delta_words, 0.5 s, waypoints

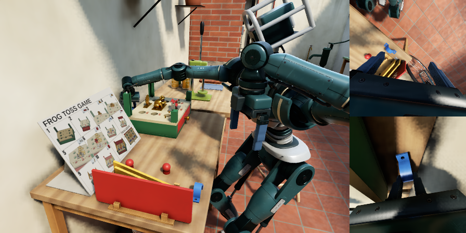R -267 511 1299, -2 88 47, -100 -1 -2, 26. L 193 282 524, 0 100 -1, 24 -1 -97, 110. Base. Camera 563, 0 40 91, 100 -1 0

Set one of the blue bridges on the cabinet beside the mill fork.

R right 52 up 98 away 1 cw 31 close 25 L right 1 B500500500
